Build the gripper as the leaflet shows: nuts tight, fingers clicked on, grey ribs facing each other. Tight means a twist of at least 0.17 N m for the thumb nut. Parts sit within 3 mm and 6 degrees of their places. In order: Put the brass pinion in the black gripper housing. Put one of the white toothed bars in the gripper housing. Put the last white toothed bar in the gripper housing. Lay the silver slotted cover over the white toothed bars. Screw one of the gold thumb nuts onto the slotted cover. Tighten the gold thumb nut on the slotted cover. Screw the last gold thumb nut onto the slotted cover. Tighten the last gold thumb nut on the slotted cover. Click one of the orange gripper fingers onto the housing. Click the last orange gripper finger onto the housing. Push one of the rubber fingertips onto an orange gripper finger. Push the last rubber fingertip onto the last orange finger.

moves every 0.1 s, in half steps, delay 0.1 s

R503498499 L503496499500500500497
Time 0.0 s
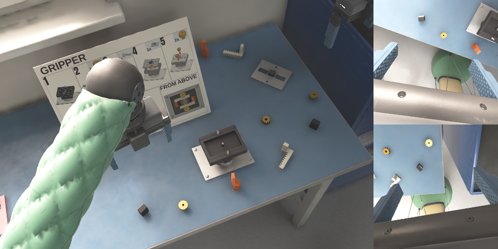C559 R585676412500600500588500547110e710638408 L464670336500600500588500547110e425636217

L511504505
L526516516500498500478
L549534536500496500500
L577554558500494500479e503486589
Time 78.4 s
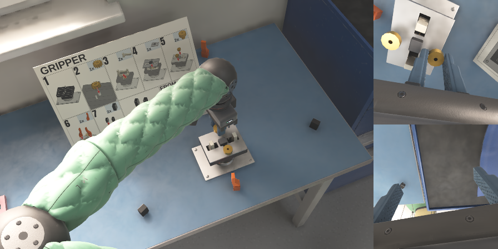C559 R604657452500600500588500547110e716636404 L504720376500600500453500588023e437626276

L499500497
L499504497500508500500
L499504497500546500500
L499500497500586500500e499522513
L499500497500608500500
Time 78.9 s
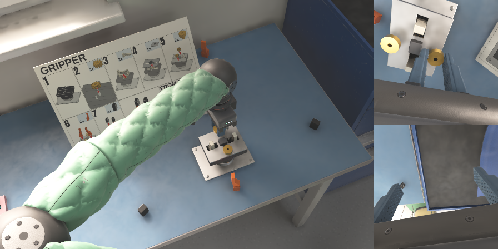C559 R604657452500600500588500547110e716636404 L504721376500600500473500596023e436628276

L501500498500612500500e497526512
L501500498500612500500
L501500498500612500500e499524513
L501500498500612500500
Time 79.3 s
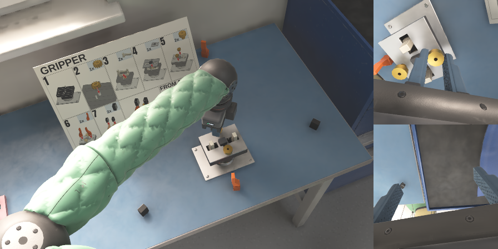C559 R604657452500600500588500547110e716636404 L504721376500600500543500590023e435632275

L501500498500612500500e498522510
L501500498500614500500
L501500498500612500500e499518511
L501500498500612500500
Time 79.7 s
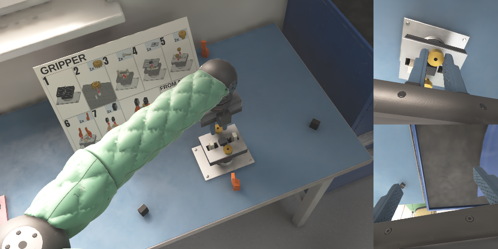C559 R604657452500600500588500547110e716636404 L504721376500600500598500520023e434636275

L501500498500612500500e499520511
L501500498500614500500
L501500498500612500500e497522507
L501500498500610500500
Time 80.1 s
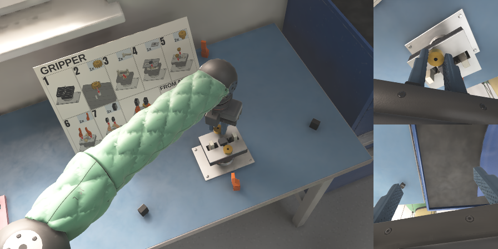C559 R604657452500600500588500547110e716636404 L504721376500600500581500441023e433639275

L501500498500612500500e498518508
L501500498501614498500
L501500498500612500500e501518512
L501500498500610500500
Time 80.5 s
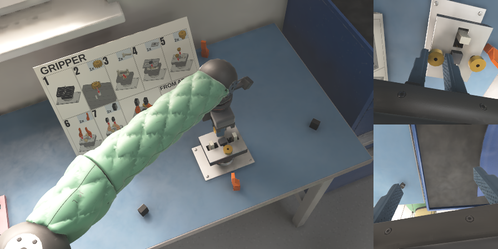C559 R604657452500600500588500547110e716636404 L504721376500600500521500402023e432641275

L501500498500612500500e500516509
L501500498500612500500
L501500498500614500500e500516509
L501500498500614500500
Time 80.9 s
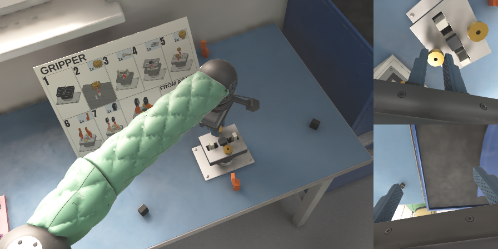C559 R604657452500600500588500547110e716636404 L504721376500600500436500423023e432644275

L501500498500614500500e500514509
L501500498500612500500
L501500498500608500500e503514512
L501500498500590500500
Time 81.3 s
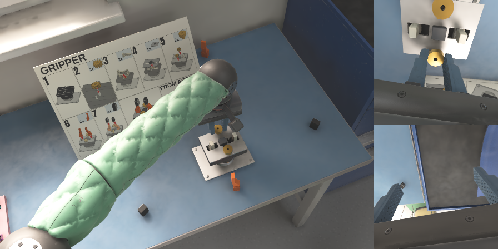C559 R604657452500600500588500547110e716636404 L504721376500600500400500496023e431646275

L501500498500568500500
L501500498500538500500
L501500498500514500500
hold
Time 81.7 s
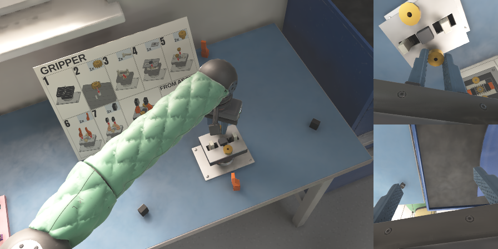C559 R604657452500600500588500547110e716636404 L504721376500600500407500537023e431647275

hold
L501500498500498500510
L501500498501498498509
hold
hold
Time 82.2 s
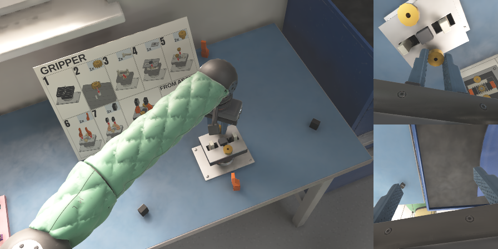C559 R604657452500600500588500547110e716636404 L504721376500600500407500537031e431647275

L499496497500492500500e503498508
L499496497500454500500e506494511
L499496497500412500500
L499498497500392500500e506496511
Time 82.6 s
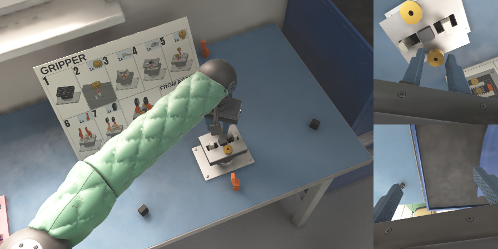C559 R604657452500600500588500547110e716636404 L504721376500600500403500524032e431646275

L499496497500386500500
L501494498500386500500e506494511
L499496497500386500500
L499496497500388500500e505492509
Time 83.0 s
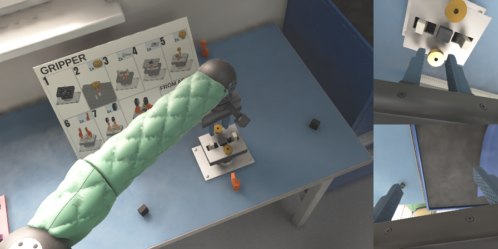C559 R604657452500600500588500547110e716636404 L504721376500600500416500445032e431644275

L500498496500386500500
L501498498500386500500e506492511
L501498498500386500500
L499496497500386500500e508490512
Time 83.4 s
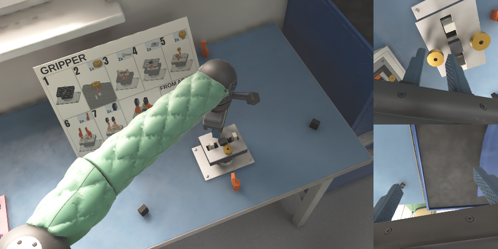C559 R604657452500600500588500547110e716636404 L504721376500600500494500400032e432641275

L499498497500386500500
L499496497500388500500e506496511
L499498497500386500500e505492509
L499498497500386500500
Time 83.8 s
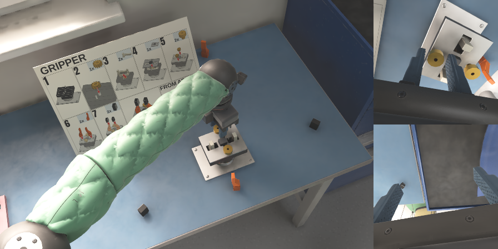C559 R604657452500600500588500547110e716636404 L504721376500600500562500421032e433639275

L499498497500388500500e508490512
L499496497500386500500
L499496497500384500500e505492509
L499498497500388500500
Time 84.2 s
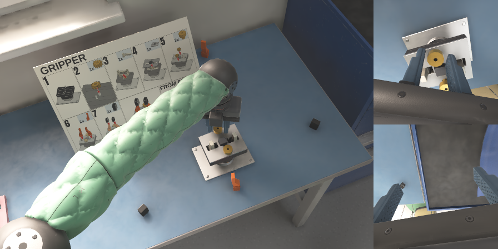C559 R604657452500600500588500547110e716636404 L504721376500600500600500494032e434636275

L501496498500386500500e508490512
L501498498501386498500
L499498497503388499500e508488510
L499498497500386500500
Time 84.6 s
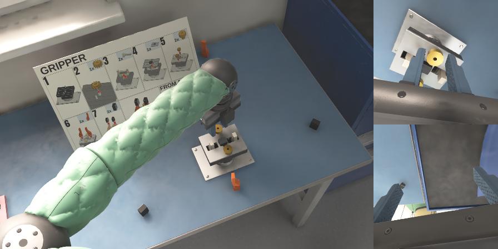C559 R604657452500600500588500547110e716636404 L504721376500600500564500577032e435632275

L501496498500392500500e509486513
L499498497500406500500
L499496497500430500467
L499498497500462500500
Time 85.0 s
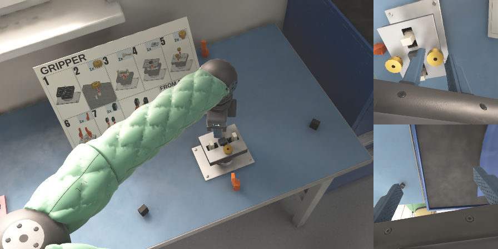C559 R604657452500600500588500547110e716636404 L504721376500600500503500600032e436629276

hold
L499498497502498501500
L499498497502508501500
L499498497500546500500e500510509
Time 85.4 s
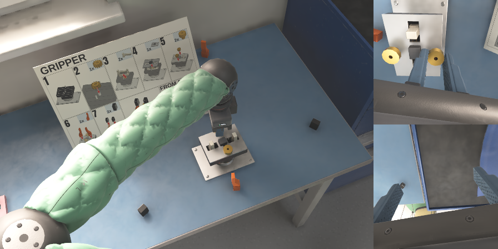C559 R604657452500600500588500547110e716636404 L504721376500600500485500599023e436629276

L499498497500588500500
L499498497500610500500e495522506
L498498499500614500500
L498498499500614500500e498522510
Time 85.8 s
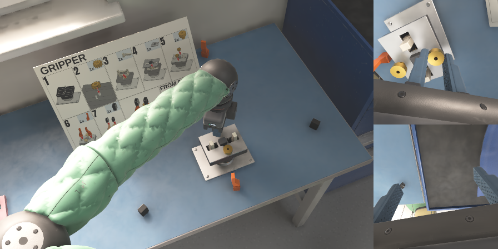C559 R604657452500600500588500547110e716636404 L504721376500600500538500592023e435631275

L498498499500614500500
L500498500500614500500e498522510
L500498500500614500500
L500498500500614500500e498520510
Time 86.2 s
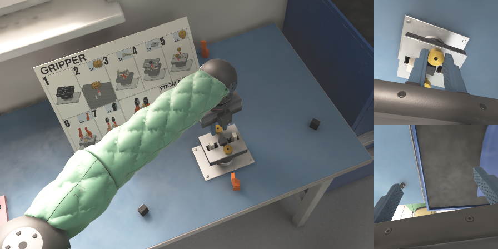C559 R604657452500600500588500547110e716636404 L504721376500600500597500524023e434636275

L500498500503614499500
L500498500503614499500e500518509
L500498500500614500500
L500498500500614500500e498518508
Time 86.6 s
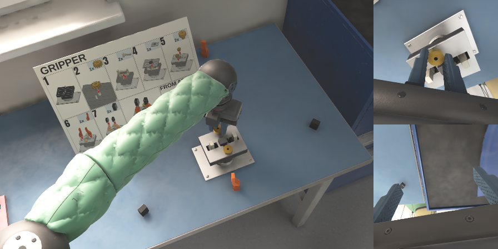C559 R604657452500600500588500547110e716636404 L504721376500600500588500453023e433638275

L501498498501612498500
L501498498503614499500e500518509
L501498498500612500500
L501498498500612500500e501518512
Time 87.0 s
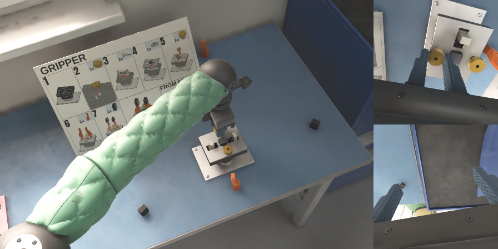C559 R604657452500600500588500547110e716636404 L504721376500600500514500401023e432641275

L501498498500612500500
L501498498501616498500e500518509
L501498498501616498500
L501500498500612500500e501516512
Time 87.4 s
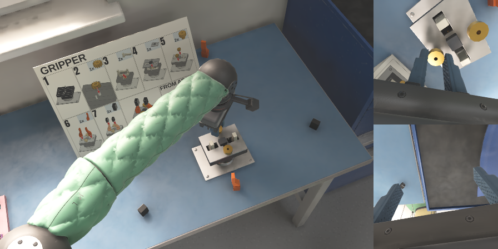C559 R604657452500600500588500547110e716636404 L504721376500600500444500417023e432643275

L501500498502612501500
L501500498500614500500e500516509
L501500498500610500500
L501500498500594500500e499514506
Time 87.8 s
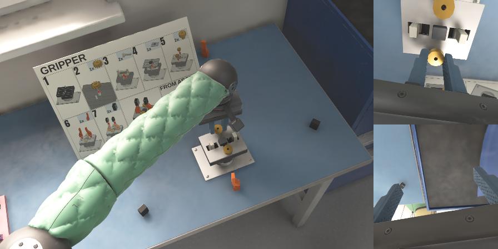C559 R604657452500600500588500547110e716636404 L504721376500600500400500494023e431646275

L499500497501572498500
L499500497501538498500
hold
L499498497500502500500
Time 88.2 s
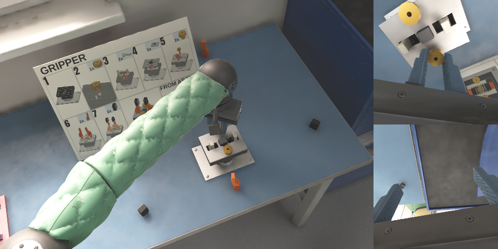C559 R604657452500600500588500547110e716636404 L504721376500600500407500537023e431647275

hold
hold
L499498497500498500510
L499498497500498500509
hold
